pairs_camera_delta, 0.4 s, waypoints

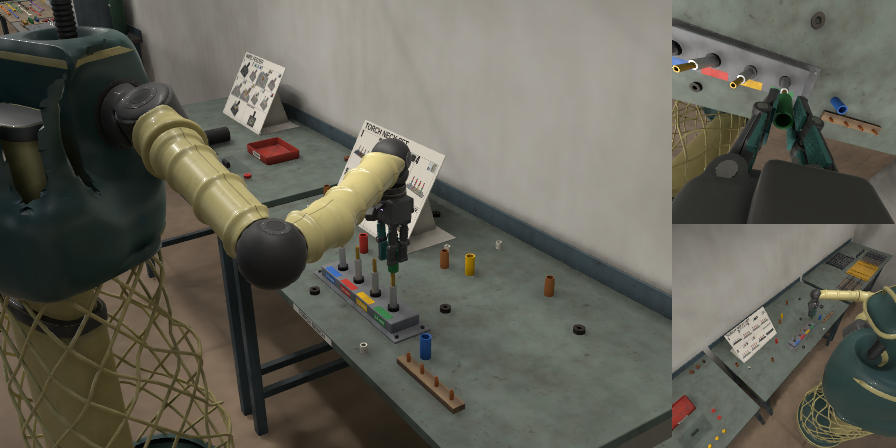R 130 67 1650, 5 90 43, 49 35 -80, 22. Base. Camera 957, -5 -90 -43

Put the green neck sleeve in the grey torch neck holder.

position x=-1 y=+9 z=+4 grip=-8 | base forward=+0 left=+0 turn_left=+0.0
